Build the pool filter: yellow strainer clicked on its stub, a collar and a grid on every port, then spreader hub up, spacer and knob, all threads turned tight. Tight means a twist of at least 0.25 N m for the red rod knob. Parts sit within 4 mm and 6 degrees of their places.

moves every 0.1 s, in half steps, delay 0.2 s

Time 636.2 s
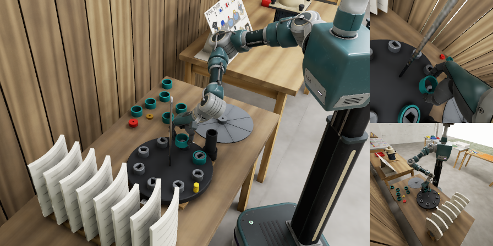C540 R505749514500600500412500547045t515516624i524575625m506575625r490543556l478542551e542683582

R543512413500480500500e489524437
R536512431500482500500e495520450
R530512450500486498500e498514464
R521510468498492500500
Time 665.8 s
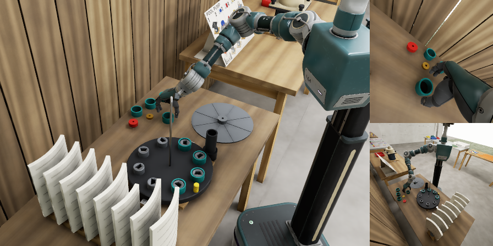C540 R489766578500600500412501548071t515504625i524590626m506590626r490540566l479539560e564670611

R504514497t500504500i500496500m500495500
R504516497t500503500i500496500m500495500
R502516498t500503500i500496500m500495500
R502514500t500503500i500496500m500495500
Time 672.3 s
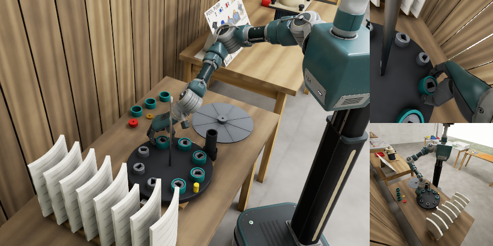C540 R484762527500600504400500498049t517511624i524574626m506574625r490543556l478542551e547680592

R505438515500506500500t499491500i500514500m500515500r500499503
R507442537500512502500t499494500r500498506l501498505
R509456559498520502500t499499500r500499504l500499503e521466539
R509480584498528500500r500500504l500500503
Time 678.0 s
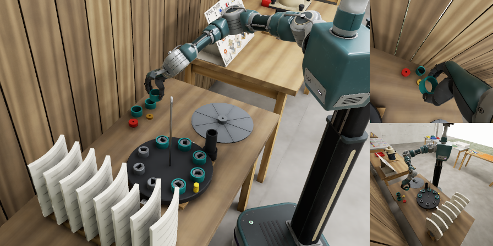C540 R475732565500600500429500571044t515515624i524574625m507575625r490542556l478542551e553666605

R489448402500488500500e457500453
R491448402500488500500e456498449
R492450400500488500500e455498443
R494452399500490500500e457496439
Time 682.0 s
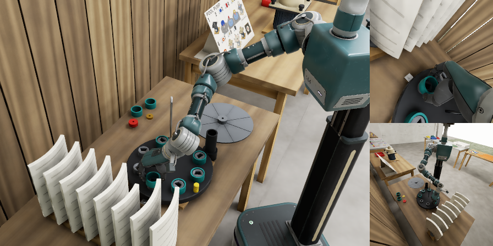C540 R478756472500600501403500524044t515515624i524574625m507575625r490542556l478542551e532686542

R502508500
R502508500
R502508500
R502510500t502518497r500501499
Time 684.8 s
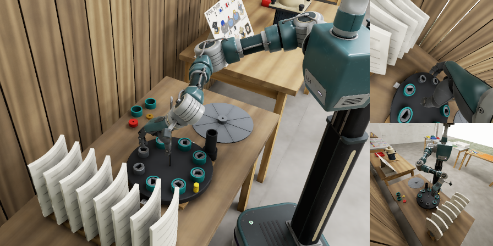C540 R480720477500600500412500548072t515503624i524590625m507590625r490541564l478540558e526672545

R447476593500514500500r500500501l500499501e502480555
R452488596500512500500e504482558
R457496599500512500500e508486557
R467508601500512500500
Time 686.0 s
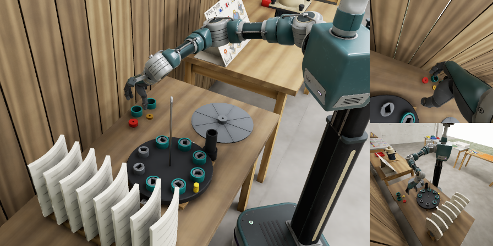C540 R460722539500600500429500571072t515503624i524590625m507590625r490540566l478539560e535668583

R519552594500510502500
R517552596500512500500
R515550597502512500500
R513550597502510500500e528498530
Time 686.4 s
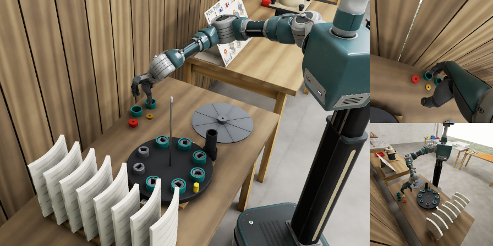C540 R464734560500600499435500576072t515503624i524590625m507590625r490540566l478539560e544670594

R511552598500510500500
R509552596500510500500
R508556592500510500500
R506556582500508502500
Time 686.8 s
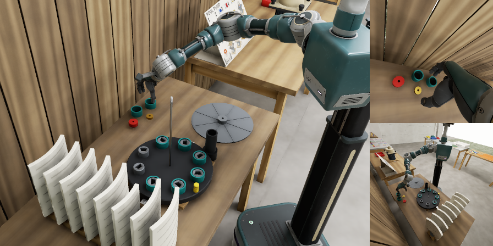C540 R466745581500600500441500581072t515503624i524590625m507590625r490540566l478539560e550670601

R506556570500508502500
R504548548
R503540526
R502528510500502500500
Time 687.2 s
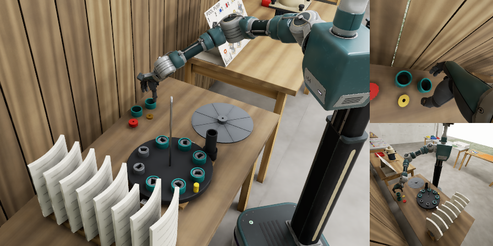C540 R467758599500600499447500585072t515503624i524590625m507590625r490540566l478539560e554674602

R503520504
hold
hold
R502498498
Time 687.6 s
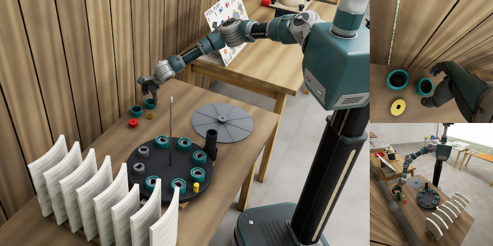C540 R467765603500600499448501585072t515503624i524590625m507590625r490540566l478539560e553677600

hold
Rt500503500i500497500m500497500
R502502498t500505500i500494500m500495500
R504506497t500505500m500495500
R504512497t500505500i500495500m500495500
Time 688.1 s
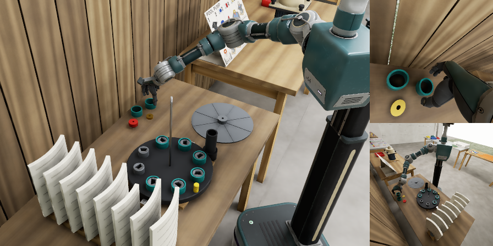C540 R467766603500600499448501585071t515504624i524589625m507589625r490540566l478539560e553677600

R504514499t500505500i500495500m500495500
R502516500t500504500i500495500m500495500
R502516500t500504500i500495500m500495500e492506489
R502514498t500504500i500495500m500495500
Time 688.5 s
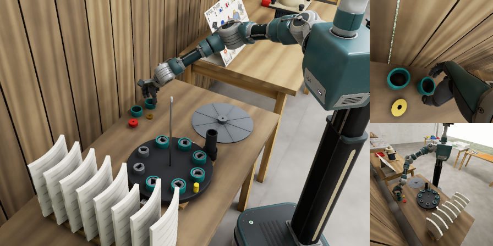C540 R468768603500600499448501585057t515510624i524582625m507582625r490540566l478539560e553679598

R502508498t500504500i500495500m500495500
R504504497t500499500i500495500m500495500
Rt500501500i500499500m500499500
Rt501509499i499498500m500498499r500500499l501501499
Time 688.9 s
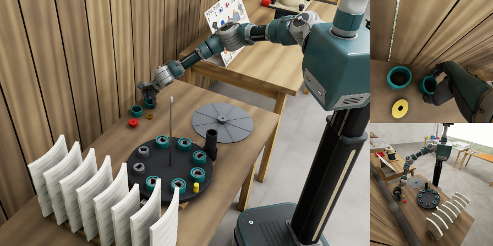C540 R467771603500600499448501585048t515514624i524576625m507576625r490540566l478539560e552680597

Rt501517498i499496499m500496498r500500497l501500497
Rt501519497i499493499m499493498l501500497
Ri499492498r500500497l501500497
R502496500t501517497i499490498m500491498r500500497l501500497
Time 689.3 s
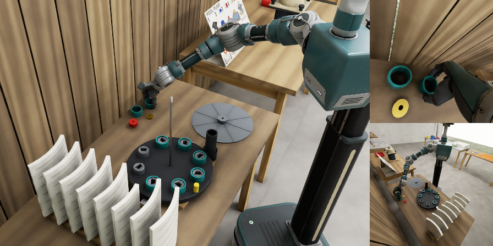C540 R468772603500600499448501585046t515515624i524576625m507575625r490540565l479539559e552680597

R502480498500498500500r500500497
R499462492500496502500r500500497l500500498
R494450479500486502500
R487450464500476500500r500501497l500501498
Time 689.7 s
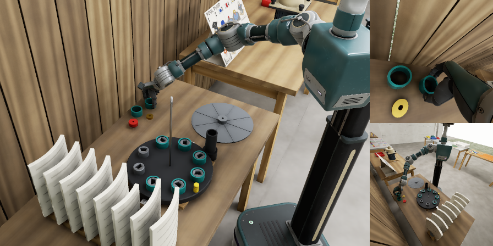C540 R468770603500600499447501585045t515516624i524575625m506575625r490540561l479539555e552679598

R483458450500468500500
R480470445500462500500
R480478443500460500500r499501499l500501499
R480484443500462500500
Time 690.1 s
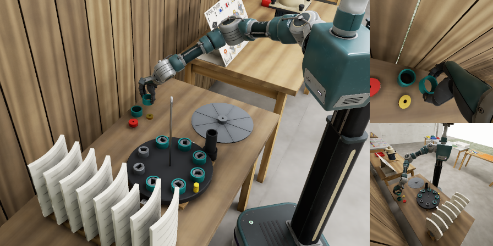C540 R465761596500600499435500576045t515516624i524575625m506575625r490541558l479540552e553675601

R484488442500462500500e488494492
R484490442500462502500r500501499l500501499e488494492
R484490442500462502500
R486490442500462500500
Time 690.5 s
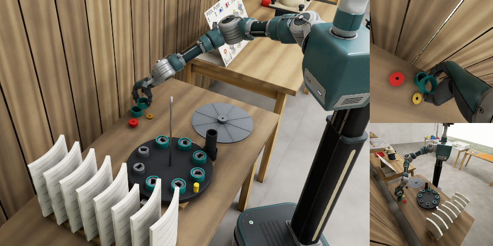C540 R460758584500600500416500554045t515516624i524575625m506575625r490542557l478541552e552673600

R486490442500462500500
R488492441500462500500
R490492441500462500500
R491490441500462500500
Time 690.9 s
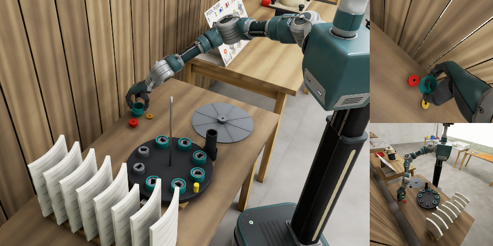C540 R456756572500600500404500529045t515516624i524575625m506575625r490542556l478542551e549673598

R493490440500462500500
R495492438500462500500e485494482
R495490440500462502500e480492481
R497490440500462502500
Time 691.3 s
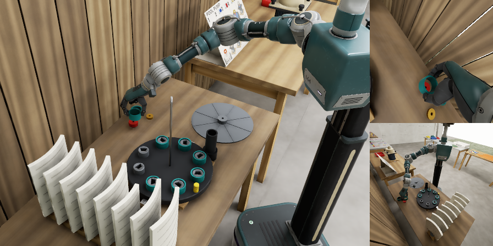C540 R454755560500600500400500501045t515516624i524575625m506575625r490542556l478542551e546673595

R501490439498462500500
R503492438500460500500
R503490438500460500500
R508490440500462500500
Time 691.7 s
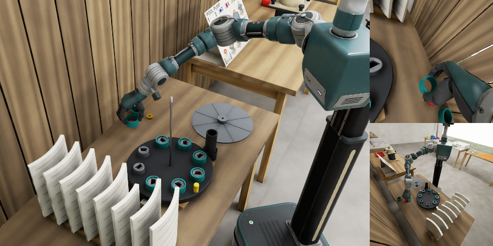C540 R453753547500600500404500473045t515516624i524575625m506575625r490542556l478542551e543672592

R510490439500462500500
R510490439500462500500
R512490439500462500500
R514490441500460500500
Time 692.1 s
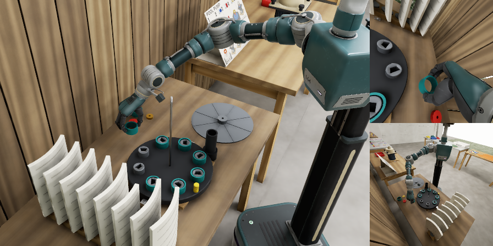C540 R453751534500600500415500447045t515516624i524575625m506575625r490542556l478542551e539672587

R516490440500460500500
R516492440500462500500
R516494442500462500500
R518494442500462502500t500517497r500501499e483506460
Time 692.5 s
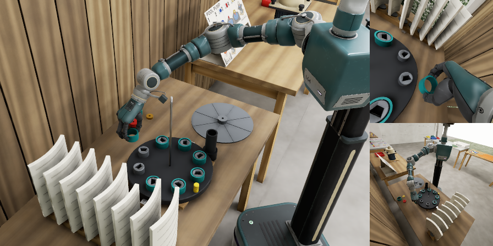C540 R455750522500600500434500425045t515516624i524575625m506575625r490542556l478542551e537674581

R520494442500462502500
R518496442500462500500
R520498442500460500500
R520500444500462500500
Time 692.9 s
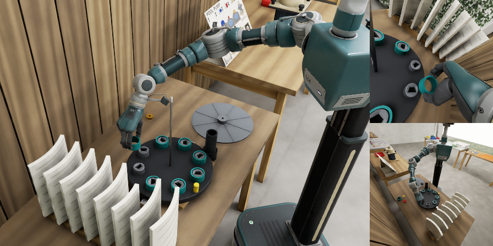C540 R458749509499600500457500410045t514516624i524575625m506575625r490543556l478542551e533676573

R521502447500464500500
R518504450500466500500
R515508459500472500500
R513510469500480500500
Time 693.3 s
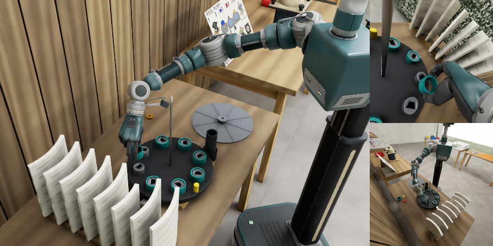C540 R462749498500600500483500401045t514516624i524575625m506575625r490543556l478542551e531678562

R511512482502486502500
R508512488502492502500
R505510493500496500500
R505508495
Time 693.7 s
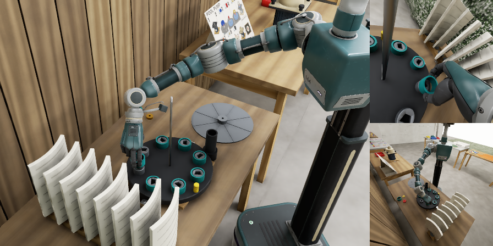C540 R464752491500600500500500400045t514516624i524575625m506575625r490543556l478542551e529679553

hold
hold
hold
hold
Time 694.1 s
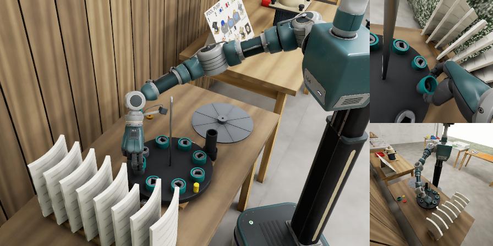C540 R465754490500600500502500400045t514516624i524575625m506575625r490543556l478542551e529680550

R502498500500500502500
hold
R504500499500500502500
R504502499502500502500
R504504501
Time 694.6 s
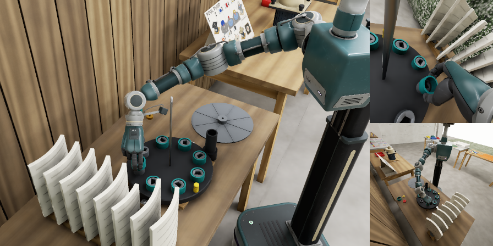C540 R464754490499600500502500400045t514516624i524575625m506575625r490543556l478542551e529680551

R504506499t502518497
R504508499
R504510499
R504510497
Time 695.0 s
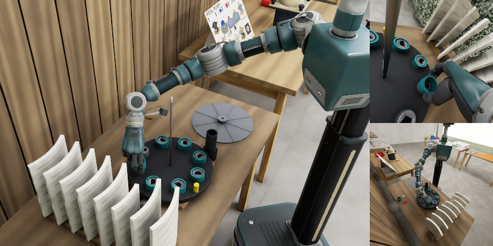C540 R464755490499600501502501400045t515516624i524575625m506575625r490543556l478542551e530680551

R504508497
R504508499
R504508501
R504510499
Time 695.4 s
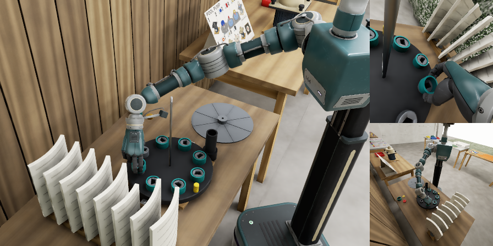C540 R464757490499600501502501400045t515516624i524575625m506575625r490543556l478542551e530681549

R502508500
R504508497
R504508499
R504508499
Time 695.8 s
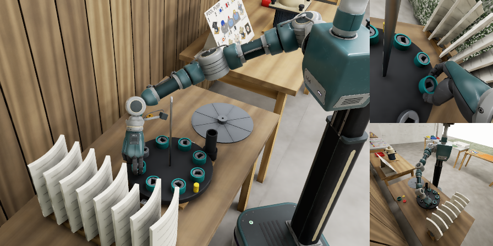C540 R464760490499600501502501400045t515516624i524575625m506575625r490543556l478542551e530682547

R504508499
hold
R504500499
hold
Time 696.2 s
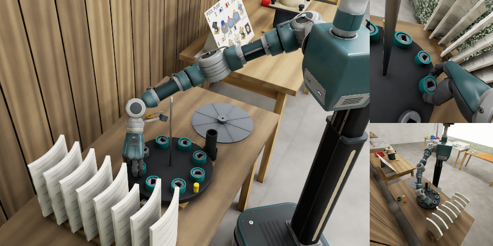C540 R464762490499600501502501400045t515516624i524575625m506575625r490543556l478542551e530683545

hold
Rt501513498i500493499m500494499
R504502499t500504500i500498500m500498500
Rt500499500i500501500m500501500
R504498499t500499500m500501500
R504486499t500499500i500502500m500502500
